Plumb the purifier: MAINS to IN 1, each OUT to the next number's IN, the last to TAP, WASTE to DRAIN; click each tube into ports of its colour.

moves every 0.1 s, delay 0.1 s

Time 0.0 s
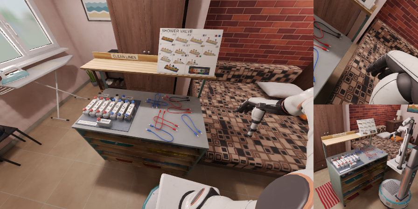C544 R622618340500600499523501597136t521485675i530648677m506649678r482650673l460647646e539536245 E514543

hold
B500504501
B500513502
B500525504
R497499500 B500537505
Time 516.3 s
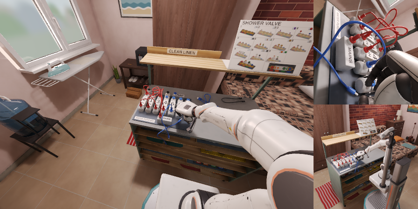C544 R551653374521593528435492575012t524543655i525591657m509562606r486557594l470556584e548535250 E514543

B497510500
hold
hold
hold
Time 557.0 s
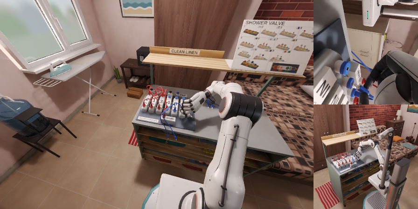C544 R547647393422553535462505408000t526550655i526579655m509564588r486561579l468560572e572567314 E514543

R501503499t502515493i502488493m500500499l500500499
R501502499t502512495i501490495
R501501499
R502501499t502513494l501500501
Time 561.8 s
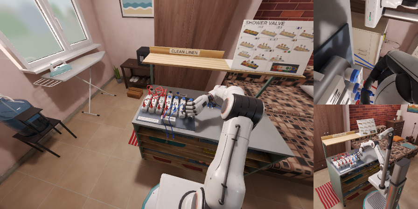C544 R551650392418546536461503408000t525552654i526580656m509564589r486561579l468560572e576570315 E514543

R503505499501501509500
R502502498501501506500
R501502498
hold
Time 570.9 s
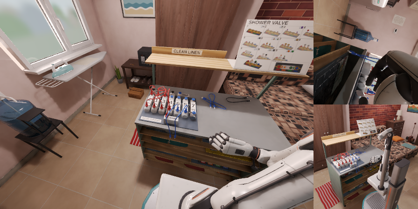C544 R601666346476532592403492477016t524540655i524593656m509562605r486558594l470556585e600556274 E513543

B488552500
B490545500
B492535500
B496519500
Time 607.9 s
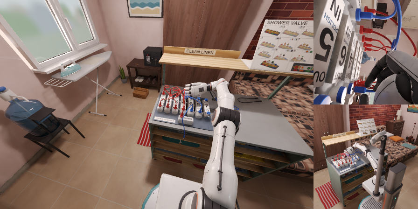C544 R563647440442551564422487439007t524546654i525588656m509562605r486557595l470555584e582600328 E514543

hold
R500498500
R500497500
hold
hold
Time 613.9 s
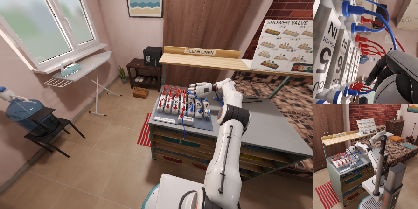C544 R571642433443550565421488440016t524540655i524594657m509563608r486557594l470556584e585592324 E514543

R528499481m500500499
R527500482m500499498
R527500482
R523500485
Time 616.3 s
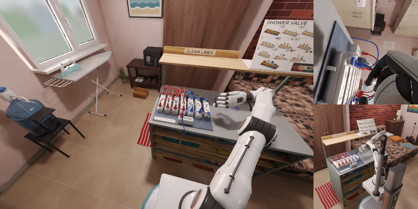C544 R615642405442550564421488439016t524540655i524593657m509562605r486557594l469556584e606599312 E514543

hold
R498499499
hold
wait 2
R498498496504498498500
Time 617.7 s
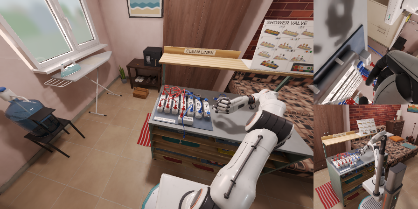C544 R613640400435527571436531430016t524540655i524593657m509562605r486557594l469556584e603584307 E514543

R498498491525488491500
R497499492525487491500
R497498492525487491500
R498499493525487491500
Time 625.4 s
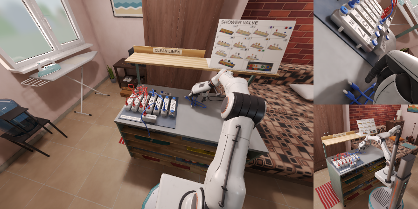C544 R589657426519596519405513530045t521521675i521612675m509562605r486557594l469555584e573568314 E514543

R499516499500497499500
R500513499t499500500
R500506499t498500500
hold
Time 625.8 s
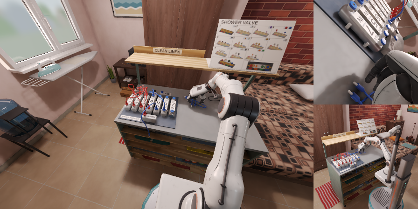C544 R589663426520596520405514527044t520521674i521612675m509562605r486557594l469555584e573569316 E514543

Rt500500501
Rt501500500
hold
hold
R501499499
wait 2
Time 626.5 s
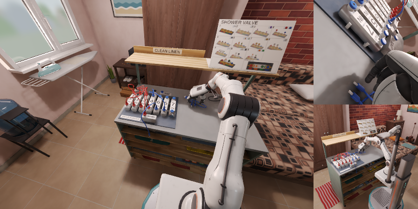C544 R589663426520596520405514527044t521522674i521612675m509562605r486557594l469555584e573569316 E514543

hold
R502502501
R503505502
R503507501
R502506500
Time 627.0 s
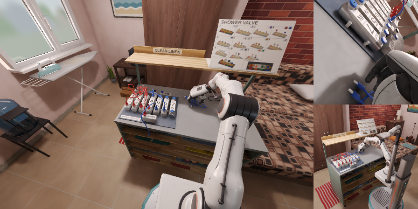C544 R590664427520596520405514527044t521522674i521612675m509562605r486557594l469555584e573571317 E514543

hold
R500500499
hold
hold
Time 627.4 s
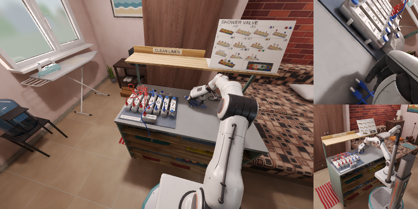C544 R590666427519596520405514527044t521522674i521612675m509562605r486557594l469555584e574571317 E514543

hold
R500501499
R500504499
R500505499
R500504499
R500503499
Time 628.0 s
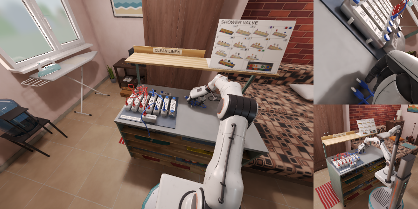C544 R590668427520596520405514527044t521522674i521612675m509562605r486557594l469555584e574572317 E514543

R500504499
R500499499
hold
Ri500500501
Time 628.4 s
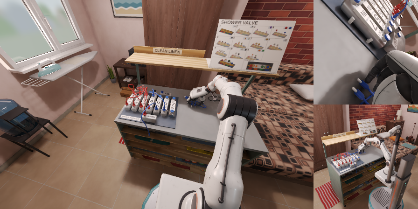C544 R590668427519596520405513527044t521522674i521612675m509562605r486557594l469555584e574572318 E514543

hold
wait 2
R497499499
R494499500
R490499501
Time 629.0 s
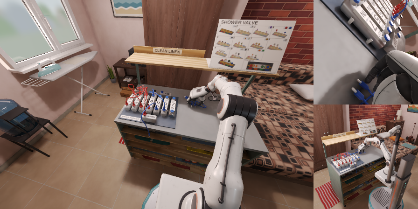C544 R589668427519596520405513527043t521522674i521611676m509562605r486557594l469555584e574572317 E514543

R488499502
R487499503i501501499
R487499503
R487498502
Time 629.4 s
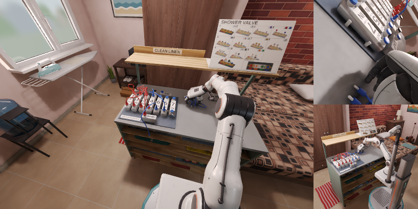C544 R584668429520596520405514527043t521522674i522611675m509562605r486557594l469555584e571571318 E514543

R488498502i500501500
R492498501
hold
hold
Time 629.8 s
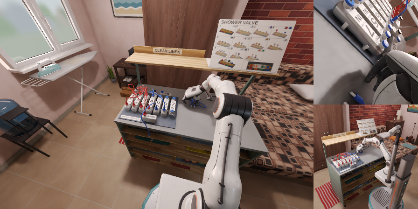C544 R580668429520596520405514527044t521522674i522612675m509562605r486557594l469555584e570571318 E514543

hold
Rt501500500i500498497
R503499500500500502500t501503495i500492487
R505499500501499504500t502509487i502488482
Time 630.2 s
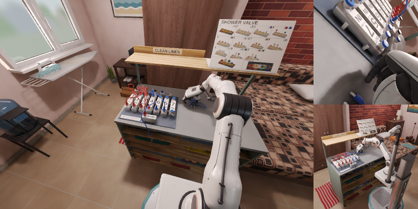C544 R580668429519596520405513527043t521522674i522610673m509562605r486557594l469555584e570571318 E514543

R507499501502498505500t502509481i502490486
R507498500502498506500t502510486i502490494
R507499500501499506500t501510493
R507499501501499505500t500509498i500495500
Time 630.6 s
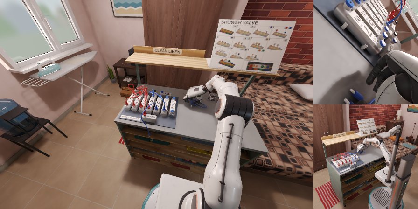C544 R583667430510597522403504525021t524536655i524594656m509562605r486557594l469555584e574574319 E514543

R506500501501499505500i500496500
R506501500501499504500t500503500
R504502499501500503500
R501504500t500501500
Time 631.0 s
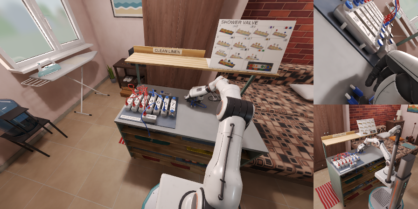C544 R585668431504597524403498524013t524542655i524591657m509562605r486557594l469555584e577578320 E514543

R500504499500500500500t500499499i500498499l501500500
R500505499t500498500i500499500
R500504499t501500500i500498500
R499505499t501505499i501495498m500500497r500500498l500500498
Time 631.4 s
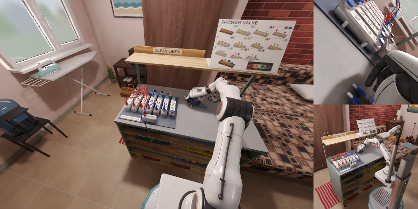C544 R585670431504597524403498524013t524541654i525590657m509562605r486557594l470556584e577579321 E514543

R499505499t500502500i500501500m500500499r500500499l500500499
R500505499t500501501i500501501m500500501r500500501l500500501
R500506499i499502501
R500499499t501498502
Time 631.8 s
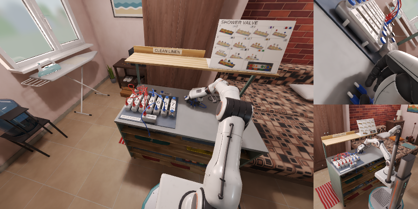C544 R585672431504597524403498524009t524546653i525590657m509561605r486557593l469556584e577579321 E514543

Rt501497503
Rt501496503
hold
hold
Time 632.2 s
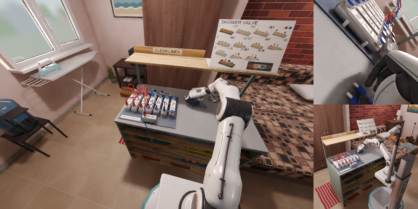C544 R585671431504597524403499524010t525544655i525590657m509561605r486557594l469556585e577579321 E514543

hold
R501496498
R501492498
R500493499t500498500
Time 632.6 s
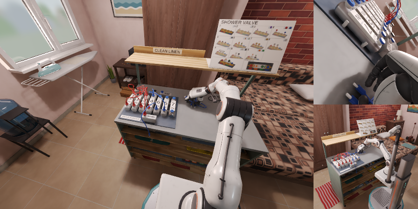C544 R585670431504597523403499524012t525543656i525590657m509561605r486557594l469556585e577579321 E514543

Rt499501499
hold
hold
R500493499t500495500i500505500
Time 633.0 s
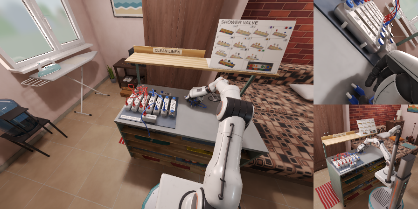C544 R585669431504597524403498524011t524543655i525590657m509561605r486557594l469556585e577578321 E514543

R499489499t499489500i498511500
R496489499t497485508i497515509
R493494498500500501500t496486516i497517519
R491496498t499490517
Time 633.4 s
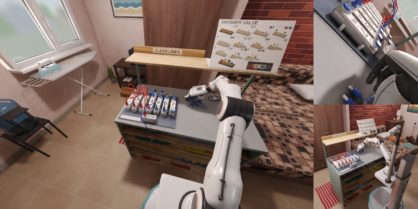C544 R583666431504597524403498524035t521528664i521607668m509562605r486557594l469556585e576577320 E514543

R491495498501499501500
R491494498501499501500t501496504
R492495498t500496501
R492495499500500501500t499500500
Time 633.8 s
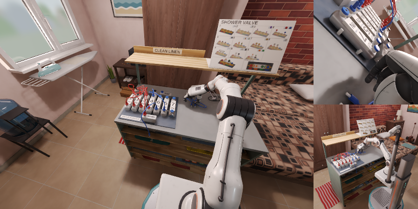C544 R579664430502597524403496523044t522521675i521612676m509562605r486557594l469556585e574574319 E514543

R492495499501500502500t500502500
Rt500501500
Rt500499500
R500499499t498499500
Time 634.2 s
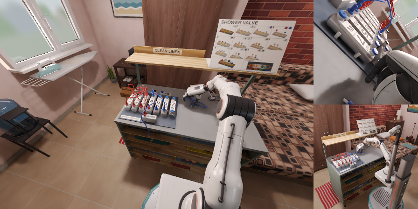C544 R577663430501597525403495523044t521521674i521612676m509562605r486557594l469556585e574573318 E514543

Rt500499500
Rt499500500
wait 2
R500503499
R500507499t501500500
R500509499
R500507499
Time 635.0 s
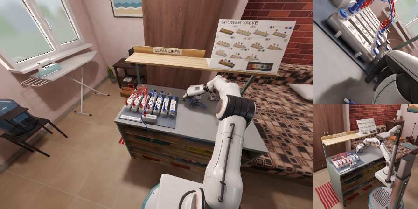C544 R577665430501597525403495523044t520521674i521612676m509562605r486557594l469556585e574574319 E514543

R500504499
Rt499500500
hold
hold
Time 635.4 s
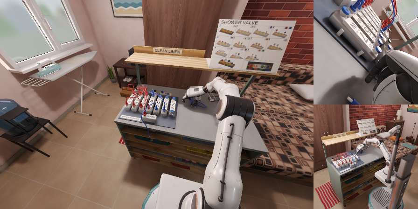C544 R577667430501597525403495523044t521521674i521612676m509562605r486557594l469556585e574575319 E514543

R500500499
R500503499
R500505499
R500505499t499501500
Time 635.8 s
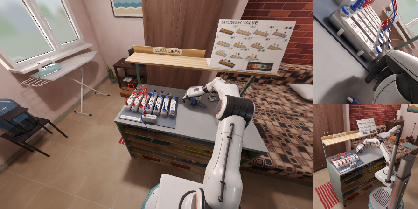C544 R577667430501597525403495523044t520521674i521612676m509562605r486557594l469556585e574575319 E514543

R500503499
R500503499
R500499499
hold
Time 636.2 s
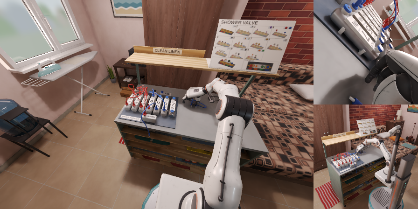C544 R577669430501597525403495524043t519522674i521612676m509562605r486557594l469556585e574575320 E514543

Rt500499500
hold
hold
hold
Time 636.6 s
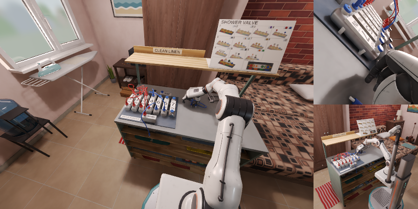C544 R577669430501597525403495523043t519522674i521612676m509562605r486557594l469556585e574575320 E514543

R505498497t500501499
R510498496t500502499
R514498496t501500500
R516499496t501498501
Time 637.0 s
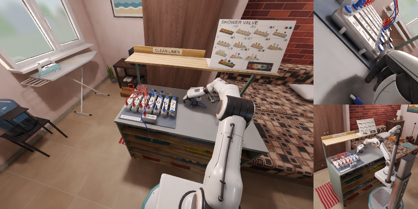C544 R579669430501597525403495523042t519523674i521612676m509562605r486557594l469556585e575575319 E514543

R516499495t501499501
R515499495t500499500
R509499497
R503499498
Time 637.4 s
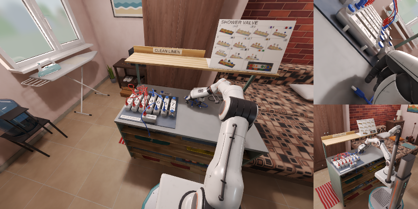C544 R586668428501597525403494523043t520523674i521612676m509562605r486557594l469556585e578576319 E514543

Rt499500499
Rt499501499
Rt501500500i500498497
R498499501499500499500t502502496i501492487
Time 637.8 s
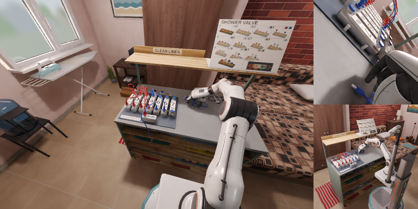C544 R587668428501597525403495523042t519523673i521612676m509562605r486557594l469556585e579577319 E514543

R497499503t503507488i502488481
R496498504500500498500t503509482i502490486
R496499504500500498500t502510486i502491494
R496499504499500498500t502510493i501494499
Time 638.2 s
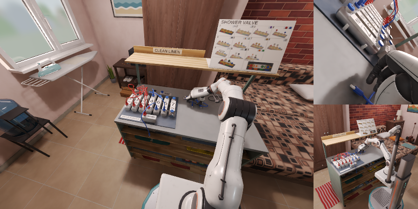C544 R586668429502597524403496523028t523530662i523599658m509562605r486557594l469556585e578577320 E514543

R497501504499501498500t501508498i501494499
R498501502i500495500
R499503499t500503500
R500504499i500498500
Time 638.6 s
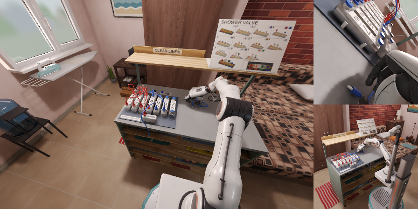C544 R585669431505597523403499524015t524541655i524592656m509561605r486557594l469556585e577578321 E514543

R500504499t500502500
R500503499t500499499i500498499r500500499
R500503499t500499500i500499500
R500504499t500501499i500498499
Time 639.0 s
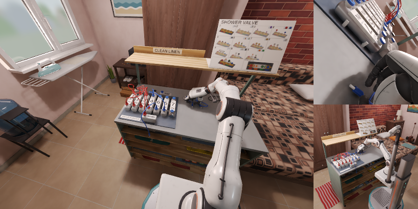C544 R585671431505597523403499524012t524542654i525590656m509561605r486557594l469556585e577579321 E514543

R500504499t500501500i500501500
R500504499t500502500i500501500
R500503499i500500501
R500503499i500499500
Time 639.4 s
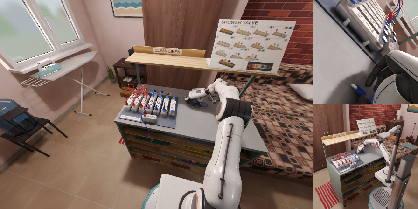C544 R585673431505597523403499524011t524543654i525590656m509561605r486557593l469556585e577580322 E514543

R500502499
R500502499
R500502499
R500503499
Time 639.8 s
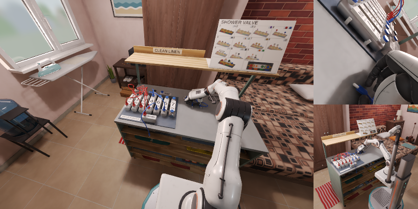C544 R585674431505597523403499524010t524544654i525590656m509561605r486557593l469556585e577580322 E514543

R500499499
hold
Ri500500501
hold
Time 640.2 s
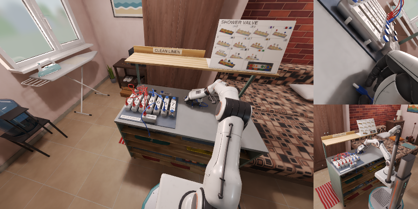C544 R585674431505597523403499524010t524544654i525590656m509561605r486557593l469556585e577580322 E514543

hold
hold
R501499498
R502498496i499501500
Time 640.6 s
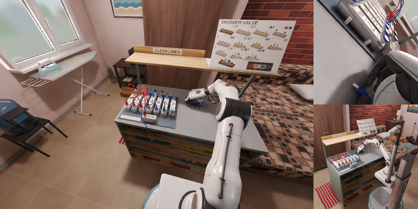C544 R585674431505597523403499524010t524544654i525590657m509561605r486557593l469556585e577580322 E514543

R503498493
R503498493
R502500495i500499500
hold
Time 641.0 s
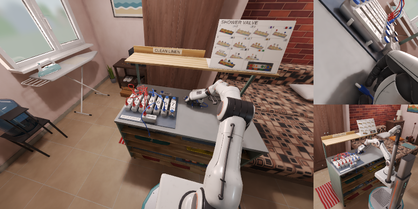C544 R586674429505597523403499524010t524544654i525590657m509562605r486557593l469556585e577578320 E514543

hold
R500500499t500499501
hold
hold
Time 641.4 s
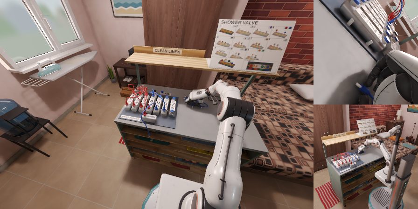C544 R586674429505597523403499524010t524544655i525590657m509561605r486557593l469556585e577578320 E514543

hold
Rt500505500i501495500
hold
R501501499t500505500i501495500
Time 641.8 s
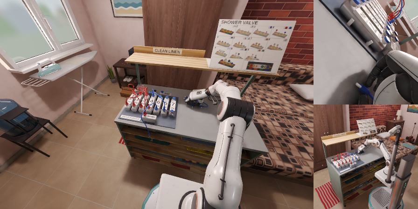C544 R586674429505597523403499524005t524547655i525586657m509561605r486557593l469556585e577578320 E514543

Ri500495500
Rt500502499i500495500
R500502499t500503499i500495500
Rt500499500i500500501
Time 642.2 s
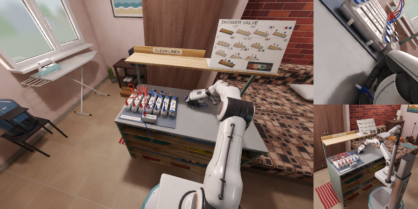C544 R586674429505597523403499524001t524550655i526582656m509561605r486557593l469556585e577578321 E514543

Rt500502499i500497499m500500499r500500499l501500499
R501503498t501506497i501494497m500500496r500500496l501501496
Rt501510496i501491496m500500495
Rm500500495r500500496l501501496
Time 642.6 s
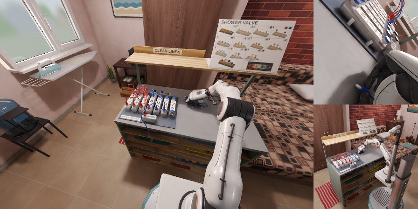C544 R586675429505597523403499524000t525551654i526581655m509562602r486557590l470556581e577578321 E514543

R500502499i501491497m500500495r500500496l501501497
R500503499m500500496r500501496l501501497
Rt501509496m500500496r500501496l500501497
Rm500500496r500501496l500501497
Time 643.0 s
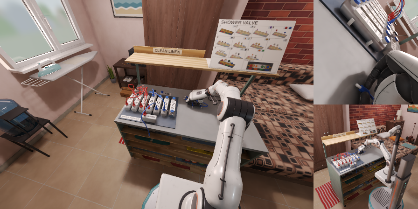C544 R586675429505597523403499524000t525551654i526580655m509562597r486558586l470558578e577578321 E514543

hold
Rm500500496r500501496l500501497
R500496498t502515493i503485493m500501497
R499491495t503523488i505478487m500502498r499502498
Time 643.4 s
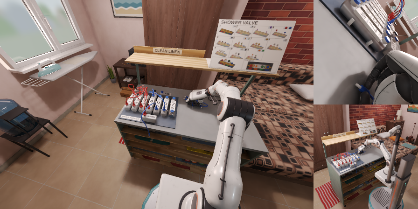C544 R586674428505597523403499524000t525552654i526580656m509562591r486559581l469559574e577578320 E514543

R498488487t503522489i505479487m500502498r499502499l500500499
R496489476t502518492i504482490m500501497r500502498l500501498
R493492466500499500500t502514494i503486492m500501497r500501497l500501497
R492496461t502513495i503486493r500502498l500501498
